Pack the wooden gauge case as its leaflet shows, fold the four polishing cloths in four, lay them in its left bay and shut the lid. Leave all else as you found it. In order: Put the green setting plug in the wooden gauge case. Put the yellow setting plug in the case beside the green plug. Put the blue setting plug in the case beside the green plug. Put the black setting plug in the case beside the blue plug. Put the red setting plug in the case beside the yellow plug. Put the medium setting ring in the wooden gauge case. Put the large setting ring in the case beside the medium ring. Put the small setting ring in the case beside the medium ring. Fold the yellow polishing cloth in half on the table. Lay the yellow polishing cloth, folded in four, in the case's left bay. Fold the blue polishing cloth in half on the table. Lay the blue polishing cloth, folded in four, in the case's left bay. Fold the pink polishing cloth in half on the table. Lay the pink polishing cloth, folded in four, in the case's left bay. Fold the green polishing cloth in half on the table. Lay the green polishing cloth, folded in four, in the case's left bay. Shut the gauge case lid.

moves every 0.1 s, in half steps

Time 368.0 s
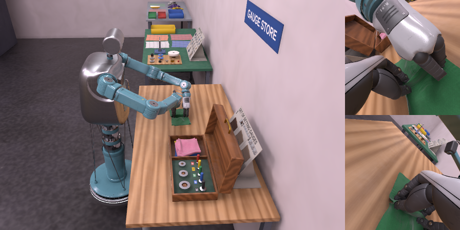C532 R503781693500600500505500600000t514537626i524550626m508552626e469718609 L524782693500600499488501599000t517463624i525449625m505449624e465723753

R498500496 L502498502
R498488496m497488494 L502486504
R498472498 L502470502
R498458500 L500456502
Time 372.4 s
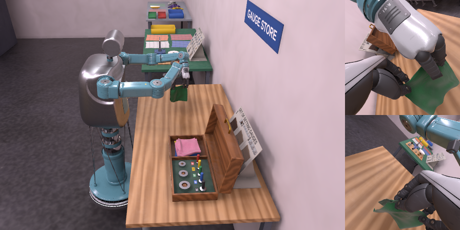C532 R502737717500600499493501600000t512538625i523550626m504552626e477696632 L524737721501600500476500597000t516463624i525449625m505449624e461707781

B504450490
B504444489
B505439488
B505436487
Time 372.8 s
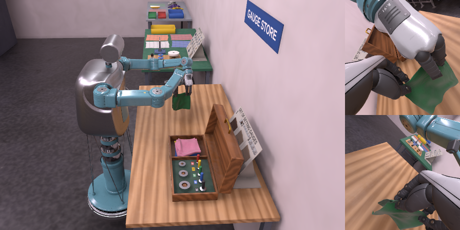C532 R506737687500600499497501600000t512538625i523550626m504552626e477696605 L528737690501600500480500598000t516463624i525449625m505449624e467707754

B505435487
B505435488
B505438488
B504443488
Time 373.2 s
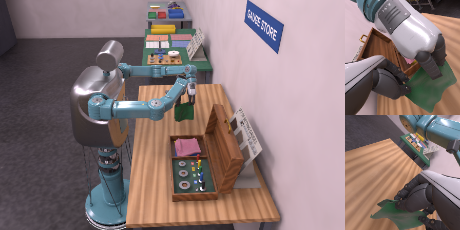C532 R509737654500600500501500600000t512538625i523550626m504552626e477696572 L531737656501600501483499599000t516463624i525449625m505449624e472707722

B504449490
B503456492
B503465493
B502474495
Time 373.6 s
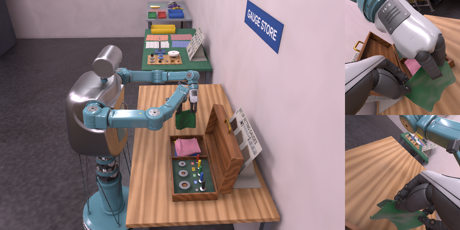C532 R510737634500600500503500600000t512538625i523550626m504552626e476696550 L532737636501600501486499599000t516463624i525449625m505449624e476707700

B501485497
hold
hold
hold
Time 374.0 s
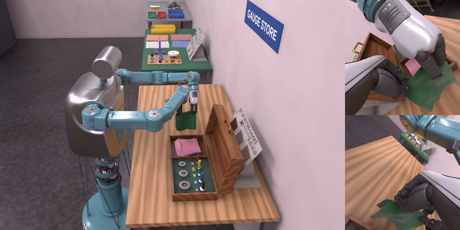C532 R510737631500600500503500600000t512538625i523550626m504552626e476696546 L532737632501600501486500599000t516463624i525449625m505449624e476707695

hold
hold
hold
hold
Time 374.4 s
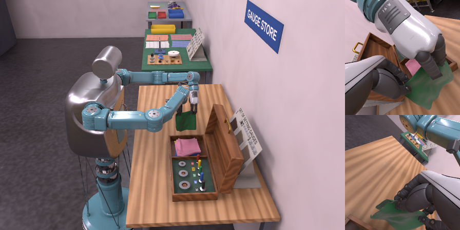C532 R510737631500600500503500600000t512538625i523550626m504552626e476696546 L532737632501600501486500599000t516463624i525449625m505449624e476707695

L500500500
hold
hold
hold
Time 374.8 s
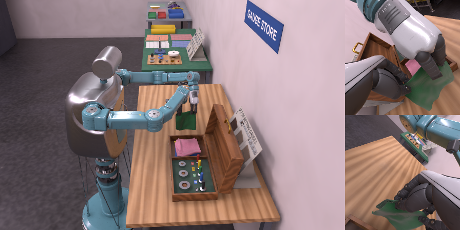C532 R510737631500600500503500600000t512538625i523550626m504552626e476696546 L532737632501600501486500599000t516463624i525449625m505449624e476707695

hold
hold
R500500500
hold
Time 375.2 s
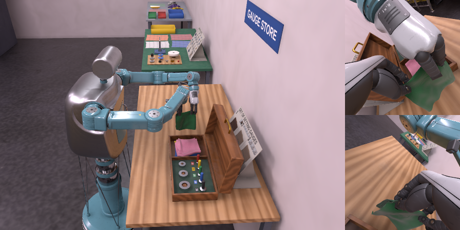C532 R511737631500600500504500600000t512538625i523550626m504552626e476696546 L532737632501600501486500599000t516463624i525449625m505449624e476707695

hold
hold
hold
hold
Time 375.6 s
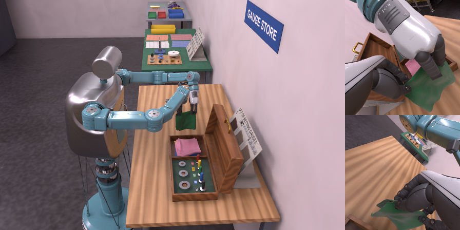C532 R511737631500600500504500600000t512538625i523550626m504552626e476696546 L532737632501600501486500599000t516463624i525449625m505449624e476707695

hold
hold
hold
hold
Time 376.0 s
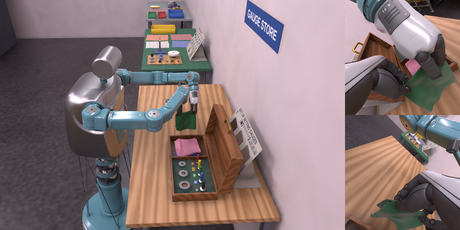C532 R511737631500600500504500600000t512538625i523550626m504552626e476696546 L532737632501600501486500599000t516463624i525449625m505449624e476707695

hold
hold
hold
hold
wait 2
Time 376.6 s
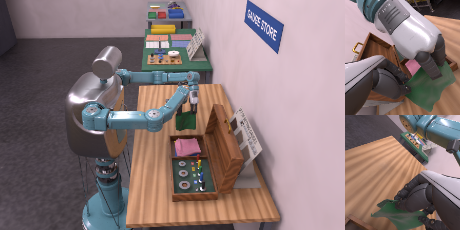C532 R511737631500600500504500600000t512538625i523550626m504552626e476696546 L532737632501600501486500599000t516463624i525449625m505449624e476707695

R500512498 L500512498
R500526496 L502524494
R501536490500502500500 L501536488500502500500
R503540484 L501542484498502502500
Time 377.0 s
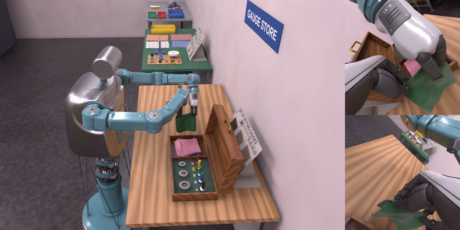C532 R511742630500600500504500600000t512538625i523550626m504552626e476698545 L532741631501600500487500599000t516463624i525449625m505449624e476709695

R502536472 L500538472
R502528462 L502530462
R501522452 L503524454
R503520450 L503520450
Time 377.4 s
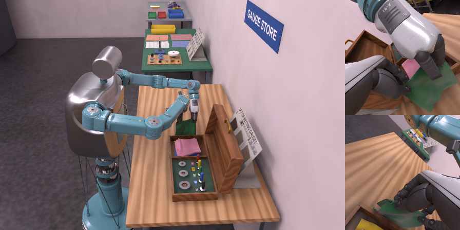C532 R511748622500600500504500600000t512538625i523550626m504552626e475703538 L533748623499600500487500599000t516463624i525449625m505449624e477713690

R503520450 L503518450
R501520450e491508454 L503520450
R503520450e491506456 L503522450
R503522450e489510459 L503522450
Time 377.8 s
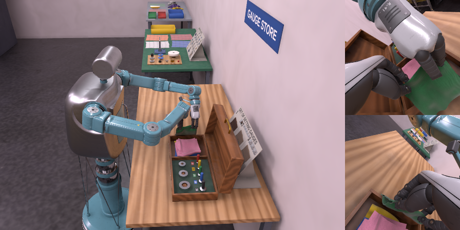C532 R512752612500600500504500600000t512538625i523550626m504552626e473705529 L533753613499600500487500599000t516463624i525449625m505449624e479714682

R501524452e487514461 L503522452
R503524452e488512463 L503522452
R503524452500500500500 L501524452
R503524450 L503524452
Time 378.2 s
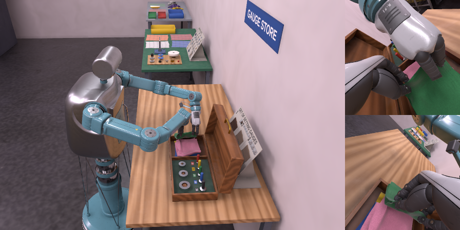C532 R512758601500600500504500600000t512538625i523550626m504552626e471708521 L533758602499600500487500599000t516463624i525449625m505449624e480716673

R501522450 L503524452
R501522452 L501522450
R503524452 L501524450
R503526452 L503524452
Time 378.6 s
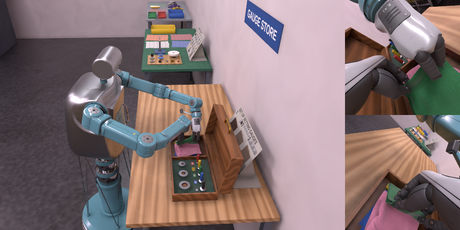C532 R512762591500600500504500600000t513538625i523550626m504552626e467711514 L534763592499600500487500599000t516463624i525449625m505449624e481716663

R503526452 L503526452
R501524456 L501524454
R502518466 L502518466
R501512478 L501512480
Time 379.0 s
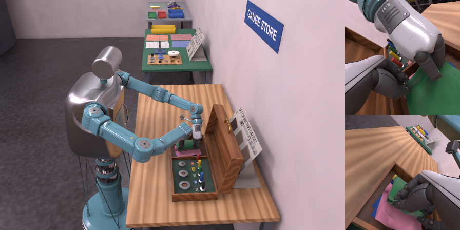C532 R513767582500600500504500600000t513538625i523550626m504552626e464713509 L534767583499600500487500599000t516463624i525449625m505449624e480716653

R501506490 L501506490
hold
hold
R500500500
